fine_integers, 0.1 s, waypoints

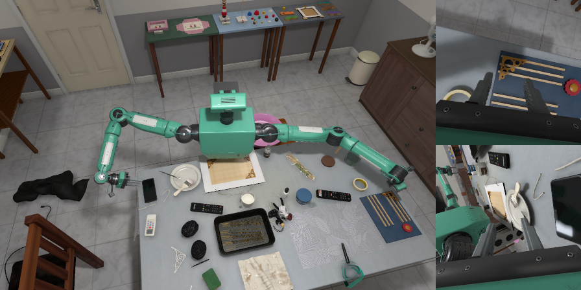R 320 -518 181, -11 88 -47, 5 -47 -88, 42. L 360 976 150, -12 43 -89, 97 25 -1, 52. Base. Camera 1096 -55 1545, -61 0 -80, 1 100 -1
31990,-51757,18093,-20558,-1238,781,4176,35988,97614,14959,-16828,-21690,-3887,5187,0,0,0

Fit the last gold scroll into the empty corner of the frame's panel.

32011,-51695,18120,-20535,-1255,754,4176,35935,98140,13463,-16836,-21693,-3898,5187,-23,-44,1
